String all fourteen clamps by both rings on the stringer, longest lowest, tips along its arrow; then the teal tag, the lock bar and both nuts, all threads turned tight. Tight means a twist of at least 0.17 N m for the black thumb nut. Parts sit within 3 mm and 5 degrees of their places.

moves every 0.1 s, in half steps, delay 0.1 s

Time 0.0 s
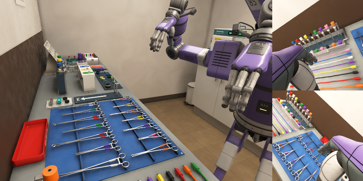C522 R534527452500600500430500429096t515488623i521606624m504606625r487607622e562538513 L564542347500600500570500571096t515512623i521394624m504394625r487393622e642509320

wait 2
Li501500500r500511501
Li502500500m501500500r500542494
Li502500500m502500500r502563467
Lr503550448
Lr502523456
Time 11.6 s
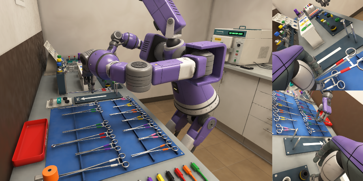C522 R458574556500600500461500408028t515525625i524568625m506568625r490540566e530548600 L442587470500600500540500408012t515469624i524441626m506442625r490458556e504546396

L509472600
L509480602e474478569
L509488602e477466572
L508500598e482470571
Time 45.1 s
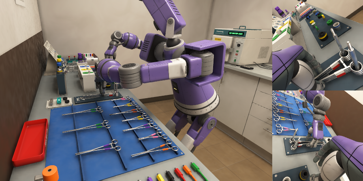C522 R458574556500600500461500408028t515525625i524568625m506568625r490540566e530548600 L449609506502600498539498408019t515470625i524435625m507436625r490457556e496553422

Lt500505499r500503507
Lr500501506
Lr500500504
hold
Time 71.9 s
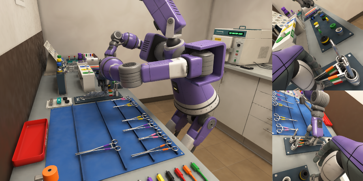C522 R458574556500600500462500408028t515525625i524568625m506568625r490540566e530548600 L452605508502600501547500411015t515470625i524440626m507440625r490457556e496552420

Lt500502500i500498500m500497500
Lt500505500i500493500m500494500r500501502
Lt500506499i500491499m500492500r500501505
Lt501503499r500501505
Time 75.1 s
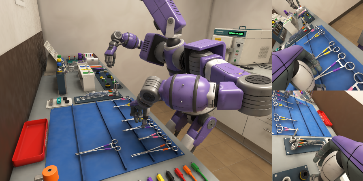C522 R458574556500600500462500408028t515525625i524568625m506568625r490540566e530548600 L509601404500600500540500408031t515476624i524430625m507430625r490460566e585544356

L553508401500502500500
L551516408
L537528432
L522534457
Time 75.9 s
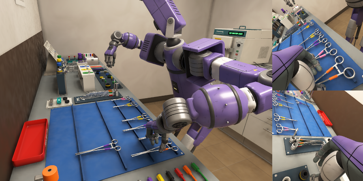C522 R457574556500600500462500408028t515525625i524568625m506568625r490540566e530548600 L524607379500600500538500408031t515476624i524430625m507430625r490460566e600541360

hold
L498516501t500499500i499503500m500502500
L497530499500498500500t500497500i499505500m500505500
L497524499
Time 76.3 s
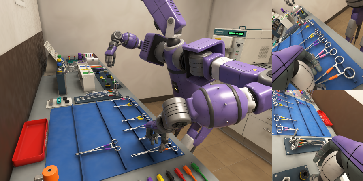C522 R458574556500600500462500408028t515525625i524568625m506568625r490540566e530548600 L523608379500600499538499408030t515476624i524430625m507431625r490460566e599541360

Lt500497501i500505500m500505500
Lt500497501i500505500m500505500
Lt500497500i500505500m500505500
Lt500495500i500505500m500505500
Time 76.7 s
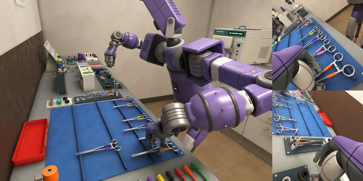C522 R457574556500600500462500408028t515525625i524568625m506568625r490540566e530548600 L523611379500600500539499408021t515473625i523437625m507437625r490460566e599541360

Lt499495500i500505500m500505500
Lt499500500i500500499m500505500
Lt500496499i500502499m499501499
Lt501490497i499504499m499502498r500500498
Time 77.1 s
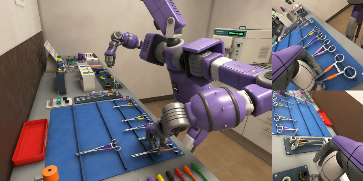C522 R457574556500600500462500408028t515525625i524568625m506568625r490540566e530548600 L523611379500600500539499408015t515471625i524440626m507442626r490460566e599541360

Lt501487497i499505499m499503498r500500497
Lt501489497m500504498
Lt501489497i499506498m500505498r500500497
L499496503r500500497
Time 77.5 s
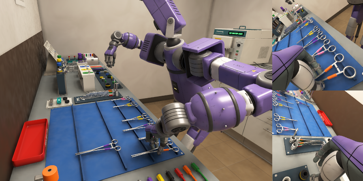C522 R457574556500600500462500408028t515525625i524568625m506568625r490540566e530548600 L523611379500600500539499408014t515469624i523440626m506441625r490460563e599541360

L496470508
L491446518r500500497
L475446546
L457460577r500499497
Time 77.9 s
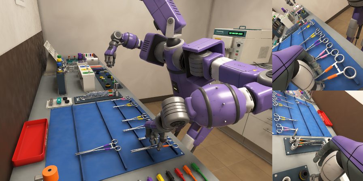C522 R457574556500600500462500408028t515525625i524568625m506568625r490540566e530548600 L522605380500600499539499408013t515469624i523440625m506442625r490460560e599541360

L446474595
L445480597
L447482599i499507498r500499499e426508484
L448482600501498502500e414498487
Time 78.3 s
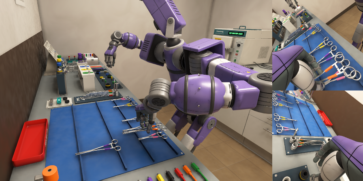C522 R457574556500600500462500408028t515525625i524568625m506568625r490540566e530548600 L512599398501600499539499408013t515469624i523440625m506442625r490459557e589543357

L445480599e403500493
L446480601e393504500
L445480599e387500508
L445482599
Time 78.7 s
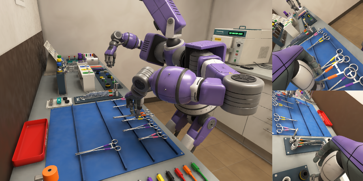C522 R457574556500600500462500408028t515525625i524568625m506568625r490540566e530548600 L501595419500600499540499408013t515470624i523440626m506442625r490458556e569543355

L445482599
L447482599502498499500
L447482599e390488543
L445480599
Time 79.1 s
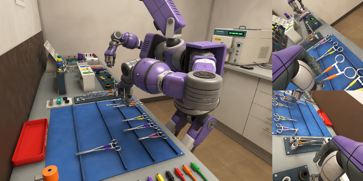C522 R457574556500600500462500408028t515525625i524568625m506568625r490540566e530548600 L490591440501600499540499408013t515470624i523440626m506442625r490458556e544543360

L445482599
L445482599
L445482599e413482576
L447480597501498502500
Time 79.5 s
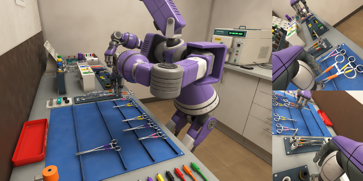C522 R457574556500600500462500408028t515525625i524568625m506568625r490540566e530548600 L478587461501600499540499408013t515470624i523440626m506442625r490458556e522540374

L445480599
L445482599
L445486599
L443488600e448488602
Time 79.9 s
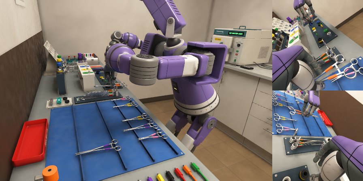C522 R457574556500600500462500408028t515525625i524568625m506568625r490540566e530548600 L467584482501600499541499409013t515470624i523440626m506442625r490458556e506537392

L445494597
L446502595
L460518572
L475528541
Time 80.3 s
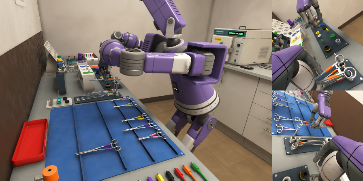C522 R458574556500600500462500408028t515525625i524568625m506568625r490540566e530548600 L456582503501600499541499409013t515470624i523441626m506442625r490458556e497537414

L488522516
Lt502489497r499499500
hold
L499500498
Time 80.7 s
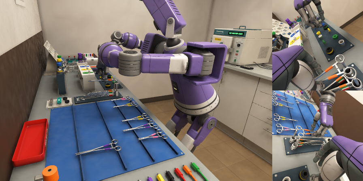C522 R457574556500600500462500408028t515525625i524568625m506568625r490540566e530548600 L452586508501600500541499409013t515470624i523440626m506442625r490458556e495539420

hold
hold
L500512500
L502526499
L502534499
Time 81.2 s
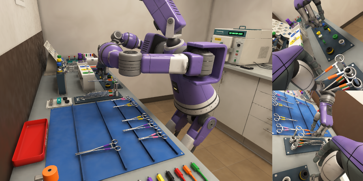C522 R458574556500600500462500408028t515525625i524568625m506568625r490540566e530548600 L452587508500600500541500409013t515470624i523440626m506442625r489457556e495540420

L500530500e499510503
L500520500
hold
hold
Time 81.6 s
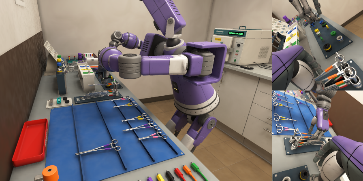C522 R457574556500600500462500408028t515525625i524568625m506568625r490540566e530548600 L453593508500600500541499409013t515470624i523440626m506442625r489457556e495542420

hold
L500524500501500497500
L500546500505502494500
R500500500 L500554500505502494500
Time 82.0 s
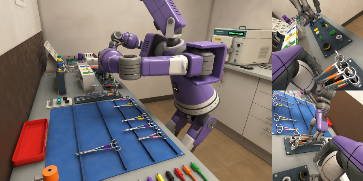C522 R458574556500600500462500408028t515525625i524568625m506568625r490540566e530548600 L453596508502600500541500409013t515470624i523440626m506442625r489457556e495544420

L498544501505500496500
L500524500i499508497m500504499
L500510500
hold
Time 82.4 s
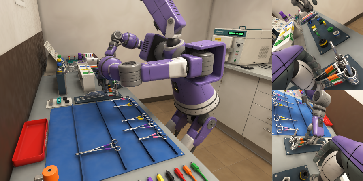C522 R458574556500600500462500408028t515525625i524568625m506568625r490540566e530548600 L453604508504600503540501409013t515470624i524441625m506442625r489457556e496551420

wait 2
Lt501492498i499505498m500503499
Lt500497500i500502500m500501500
Lt500501500i500499500m500499500
Lt500501500i500499500m500499500
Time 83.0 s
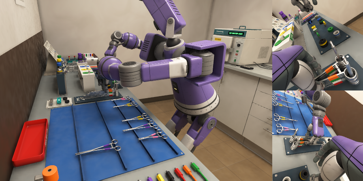C522 R458574556500600500462500408028t515525625i524568625m506568625r490540566e530548600 L453604508504600503541501409014t515470625i524441625m507442626r489457556e496551420

Lt500502500i500498500m500498500
Lt500502500i500498500m500497500
Lt500505500i500494500m500493500r500501501
Lt500505500i500492500m500490500r500501505
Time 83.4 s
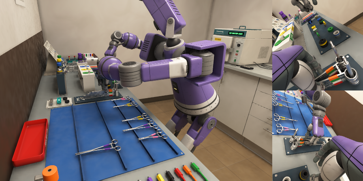C522 R458574556500600500462500408028t515525625i524568625m506568625r490540566e530548600 L453604508504600503540501409019t515473625i524438626m507439626r489457556e496551420

Lt500503500r501503506
Lr501502507
hold
Lr500500503
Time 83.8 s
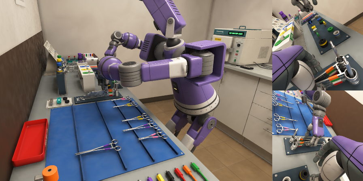C522 R458574556500600500462500408028t515525625i524568625m506568625r490540566e530548600 L453604508504600503540501409032t515477625i524431626m507430626r490460562e496551420

Lt500499500r500500502
hold
L501496497
L507478487
L517462474e504472465
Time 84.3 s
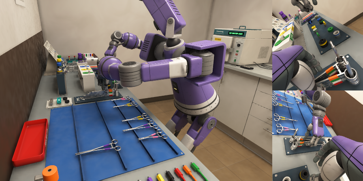C522 R458574556500600500462500408028t515525625i524568625m506568625r490540566e530548600 L453604508504600503540501409031t515476625i524430626m507429626r490460566e496551420

L535470445500502500500e513472435
L551490421
L556502407498500501500
L558504406
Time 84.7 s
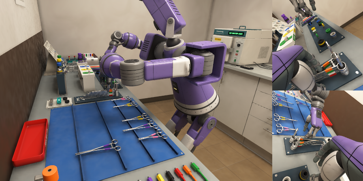C522 R458574556500600500462500408028t515525625i524568625m506568625r490540566e530548600 L459598498503600503540502408031t515476625i524430626m507429626r490460566e499546407

L559504408e550496407
L559504408e559496408
L559504408498502501500e563496415
L558504406e572496416
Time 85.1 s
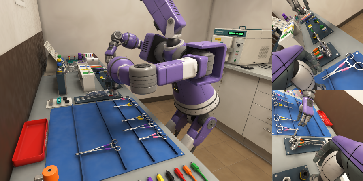C522 R458574556500600500462500408028t515525625i524568625m506568625r490540566e530548600 L471599479502600503540501408031t515476625i524430626m507429626r490460566e509545387

L558504406e578498423
L558502406e588498426
L559504408497502499500e594500432
L557506409e597496442
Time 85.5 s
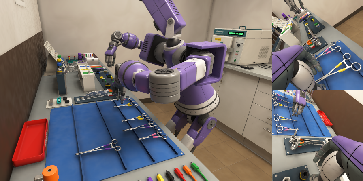C522 R458574556500600500462500408028t515525625i524568625m506568625r490540566e530549600 L483599459501600502540501408031t515476625i524430626m507429626r490460566e526545370

L558506406
L558504406498500501500
L557502409
L557504409
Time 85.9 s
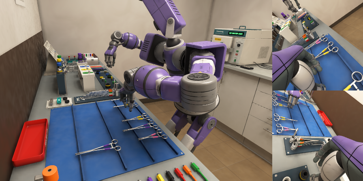C522 R458574556500600500462500408028t515525625i524568625m506568625r490540566e530548600 L495600440501600501539501408031t515476625i524430626m507429626r490460566e548545359

L557512409
L553520416498502501500
L539528437
L523532461
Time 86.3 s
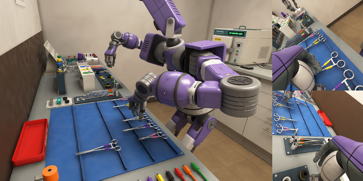C522 R458574556500600500462500408028t515525625i524568625m506568625r490540566e530548600 L507602421500600501539501408031t515476625i524430626m507429626r490460566e573545355

L510524480
hold
hold
hold
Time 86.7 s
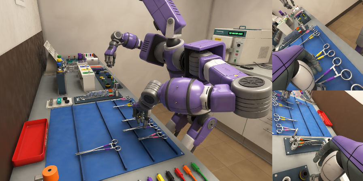C522 R458574556500600500462500408028t515525625i524568625m506568625r490540566e530548600 L510607415500600500538500408031t515476625i524430626m507429626r490460566e579545356

L498516501t500493500i500506500m500506500
L498528501500498500500
L498524501t500493500i500506500m500506500
Lt500494499i500506499m500506499
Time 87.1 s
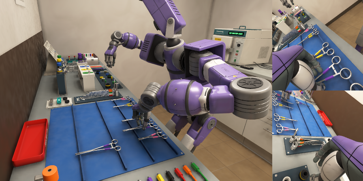C522 R458574556500600500462500408028t515525625i524568625m506568625r490540566e530548600 L510610416500600500539500408022t515471625i524435626m507434626r490460566e579546356

Lt500494499i500506499m500506499
Lt500499500i499501500m500506500
Lt501498500i499501500m499501500
Lt501493498i499503499m499502499r500500499
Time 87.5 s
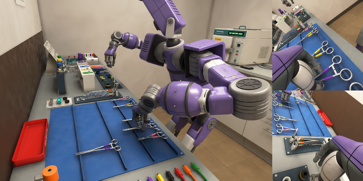C522 R458574556500600500462500408028t515525625i524568625m506568625r490540566e530548600 L510611416500600500539500408015t514469625i524438626m507440626r490460566e578547356

Lt501487496i499505498m499503497r500500497
Li499506498m500504498
Li499507498m500505498r500500497
Lr500500497
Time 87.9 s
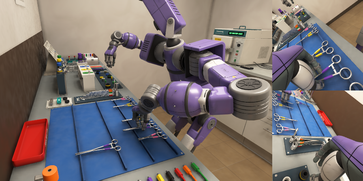C522 R458574556500600500462500408028t515525625i524568625m506568625r490540566e530548600 L510611416500600500539500408013t515467624i524438625m506439625r490460564e578547356

Lr500500497
Lr500500497
L500494500
L497470505r500499497e496484499
